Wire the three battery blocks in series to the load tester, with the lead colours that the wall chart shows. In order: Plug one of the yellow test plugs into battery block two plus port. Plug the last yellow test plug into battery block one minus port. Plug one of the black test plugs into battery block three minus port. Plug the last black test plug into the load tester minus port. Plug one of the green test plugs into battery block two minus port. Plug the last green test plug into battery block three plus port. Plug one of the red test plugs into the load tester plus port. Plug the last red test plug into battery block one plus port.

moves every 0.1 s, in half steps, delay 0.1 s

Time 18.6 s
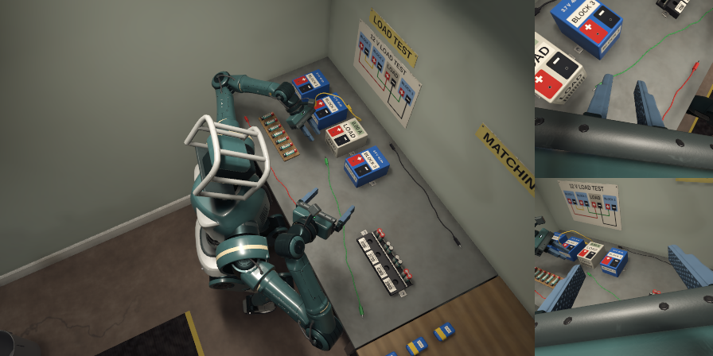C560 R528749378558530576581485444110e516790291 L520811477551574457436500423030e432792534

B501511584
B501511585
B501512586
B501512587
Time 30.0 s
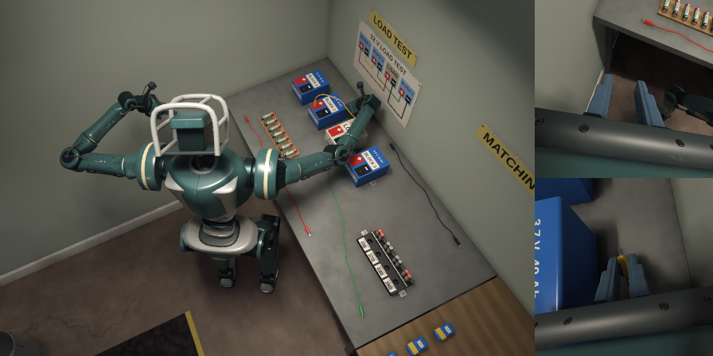C560 R568859553469573561589499546008e542822459 L375811519557574536553500415030e292792450

hold
hold
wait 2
R500516504501500497529
hold
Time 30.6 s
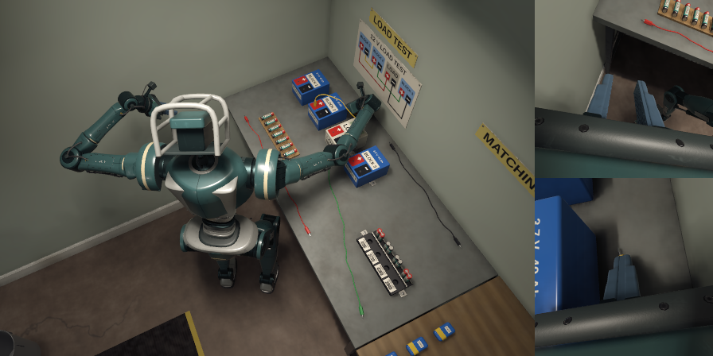C560 R568859553469573561589499546000e542822459 L375811519557574536553500415030e292792450

hold
R498516504
hold
hold
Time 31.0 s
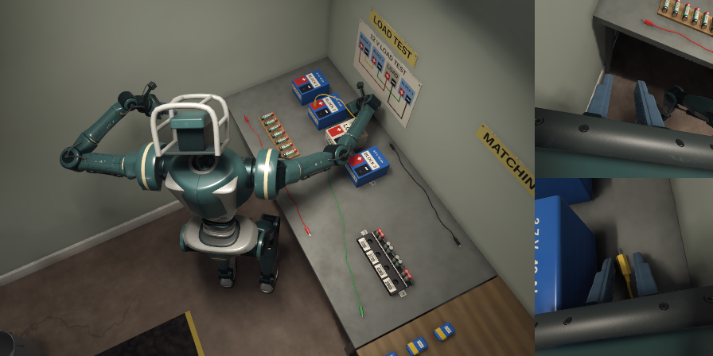C560 R568859553470574561589499546029e542822459 L375811519557574536553500415030e292792450

R498510504
R498498504
R498478504
R499454506e503494498
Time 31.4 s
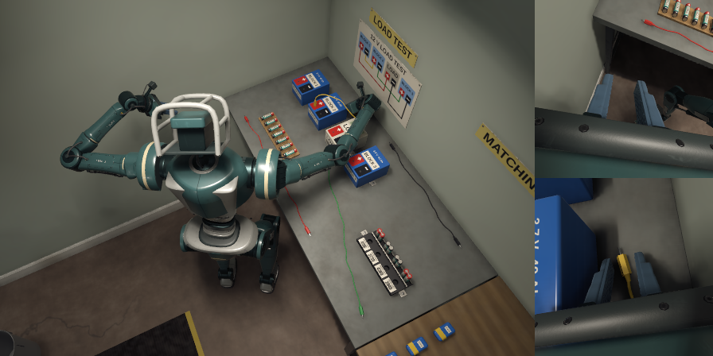C560 R568859554469574560588499547029e542822459 L375811520557574535553500415030e292792450

R501448502
R500460500
R500476500
hold
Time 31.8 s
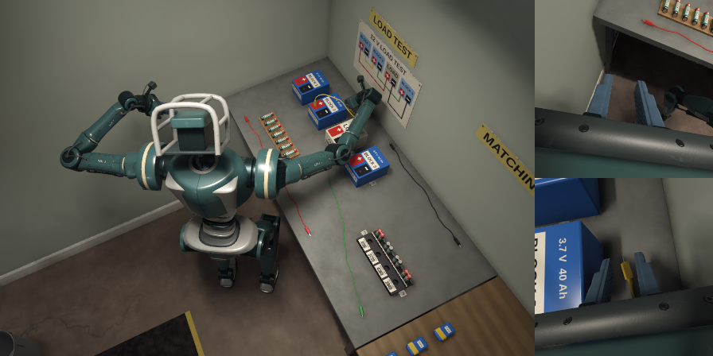C560 R568850554470574561589498546029e543820458 L375811520557574535553500415030e292792450

hold
R500500500
hold
R500500500503494498500
R499504498506484491500
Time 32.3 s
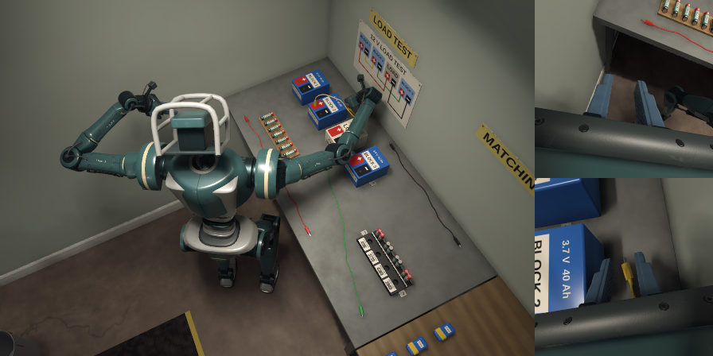C560 R568849554470574561588497547029e543820458 L375811520557574535553500415030e292792450

R499506498512470485506
R496510498518456476500
R496510498520454475504
R496508498516464480500
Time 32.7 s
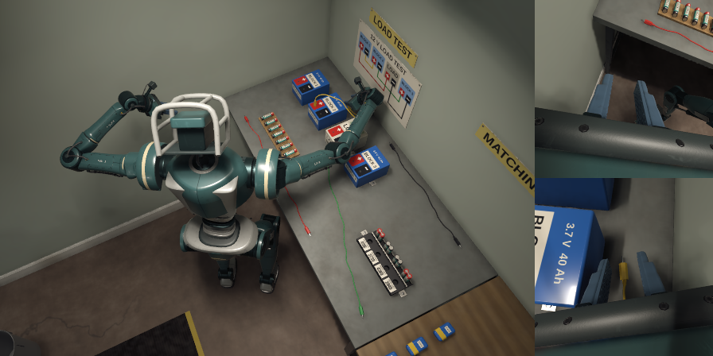C560 R567851553465572560573481566036e543819459 L375811520557574535553500415030e292792450

R499504498511478488500
R500502500506490494500
hold
hold
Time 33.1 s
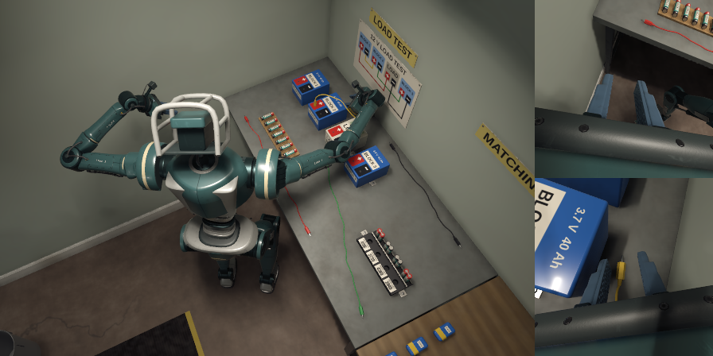C560 R567851553462571560561470573036e543818460 L375811520557574535553500415030e292792450

hold
R500502500498502501500
R503504501495506503503
R504508502493510504500
R502514503494512506500
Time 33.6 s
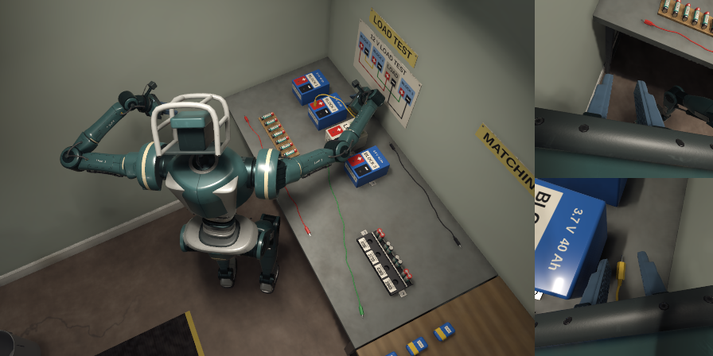C560 R567852553463571559564473572036e543818461 L375811520557574535553500415030e292792450

R502522503494510506500
R503528501497508502500
R501528502498504501500
R500528500500500500497
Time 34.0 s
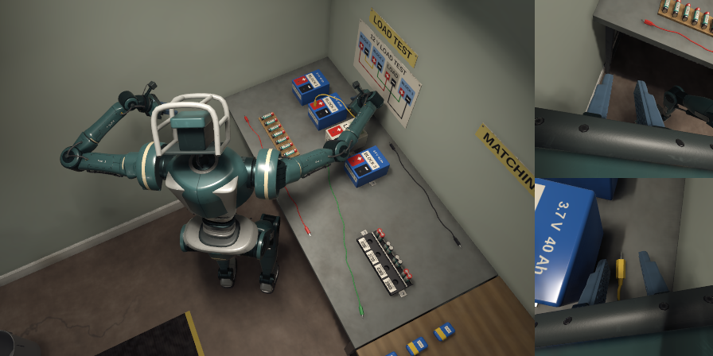C560 R568857554465572560569477568039e542819461 L375811520557574535553500415030e292792450

R500520500500500500500
R502516499500500500461
hold
R499508503
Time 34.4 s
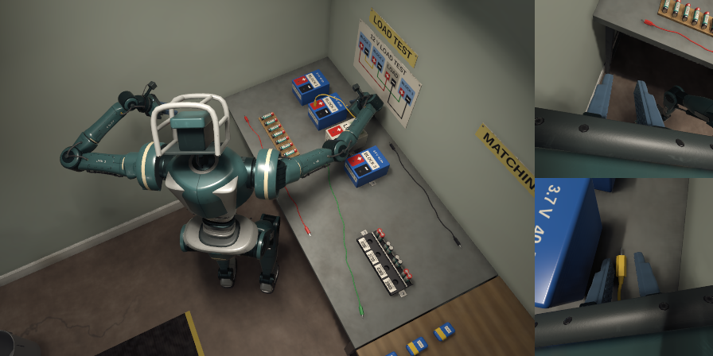C560 R568860554464572560569478569023e541819462 L375811520557574536553500415030e292792450

R499510503
hold
hold
R502514499
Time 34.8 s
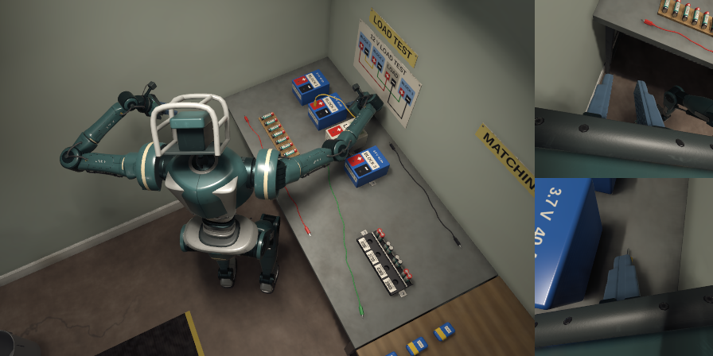C560 R568860554464572560569477569000e541819462 L375811520557574536553500415030e292792450

hold
hold
R502514499499500498536
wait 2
R501512502
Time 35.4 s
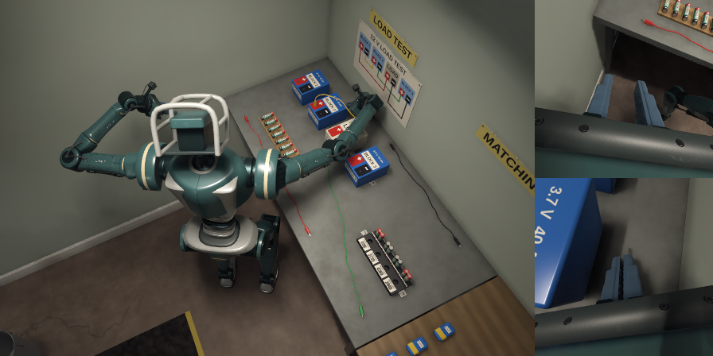C560 R568860554464572560569477569007e541819462 L375811519557574536553500415030e292792450

hold
hold
hold
hold
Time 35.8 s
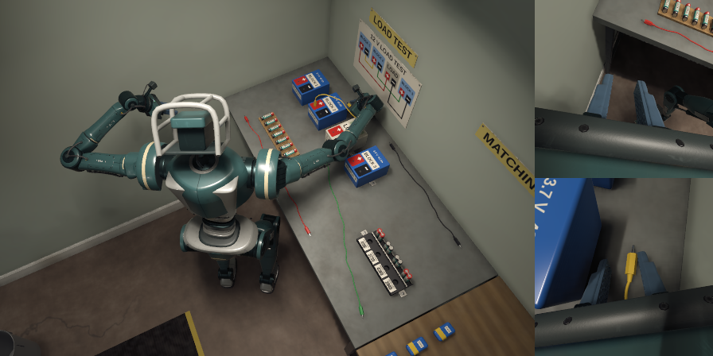C560 R568861554464572559569478569036e541820462 L375811520557574535553500415030e292792450

R498494501
R498482501
R499464503
R499450503
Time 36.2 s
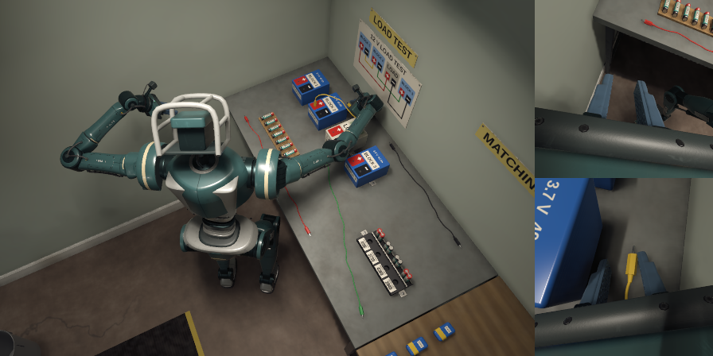C560 R568860554464572559569477569036e541820462 L375811520557574535553500415030e292792450

R500450500
R500460500
R500474500
R500488500
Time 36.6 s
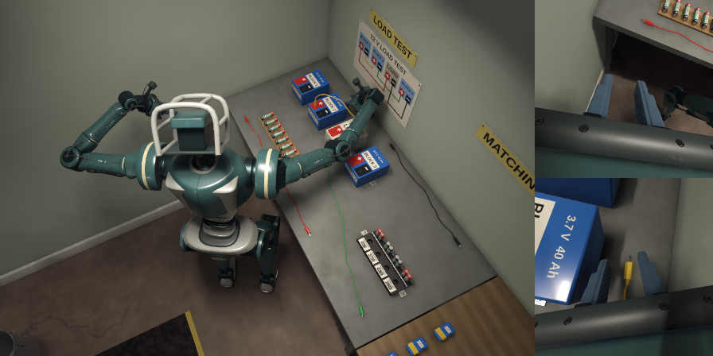C560 R568850554464572560569477569036e543817461 L375811520557574535553500415030e292792450

hold
hold
hold
R504502502496512505503
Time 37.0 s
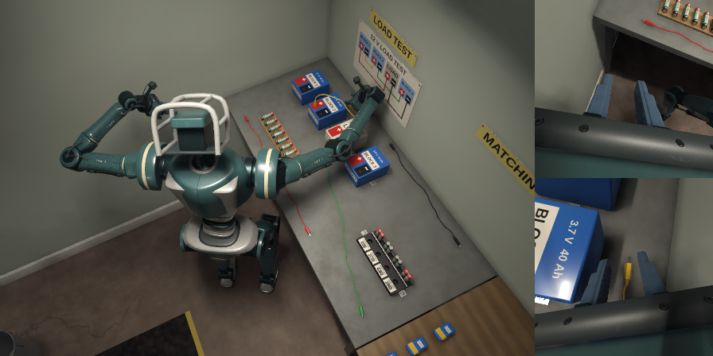C560 R568849554464572560569477569036e543817461 L375811520557574535553500415030e292792450

R509504506492526513507e495508503
R515508509487540520500
R517512511485548524500
R517516508488538518500
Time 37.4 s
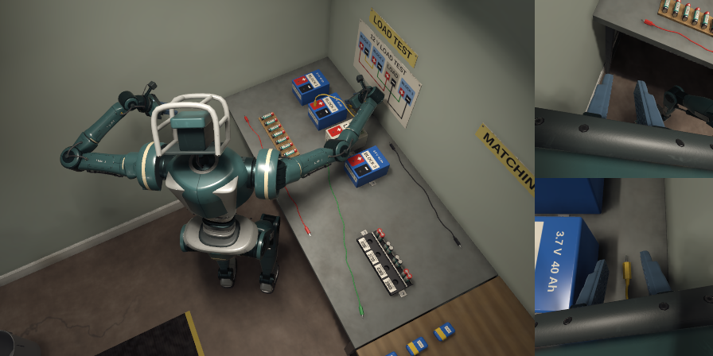C560 R570850555469573562584490553043e543818461 L375811520557574535553500415030e292792450

R510522505492522510500
R508520505496510505500
R504516502
hold
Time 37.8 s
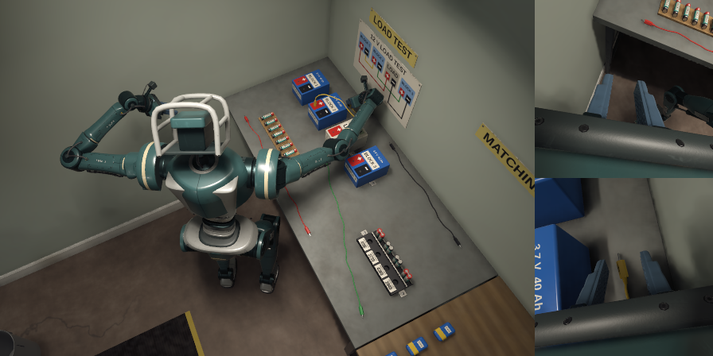C560 R572854557473574562592499540043e542818462 L375811520557574535553500415030e292792450

hold
hold
R500510500
R500520500
R501526502
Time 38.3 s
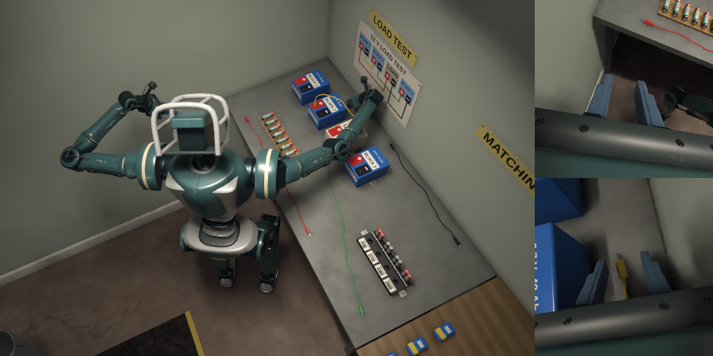C560 R572855557473574562591499540043e541818463 L375811520557574535553500415030e292792450

R501524502
R501522502
R500522500
R500514500
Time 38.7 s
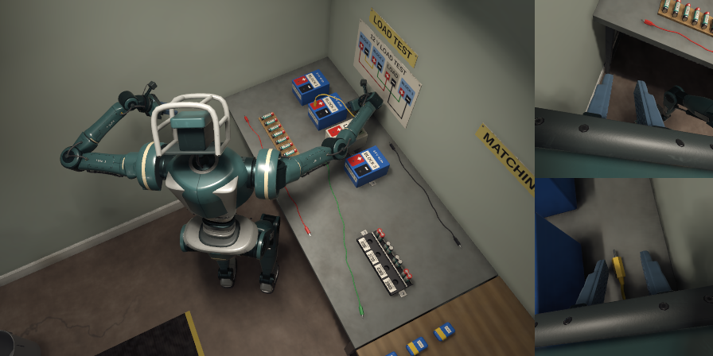C560 R573860557473574562591499540043e540818464 L375811520557574535553500415030e292792450

hold
hold
R500500500500500500460
R500500500500500500460
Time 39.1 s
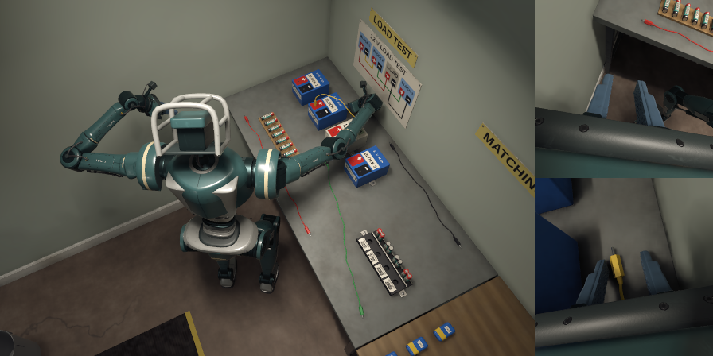C560 R573862557473574562591499540043e540819465 L375811520557574535553500415030e292792450

R500500500500500500461
hold
hold
hold
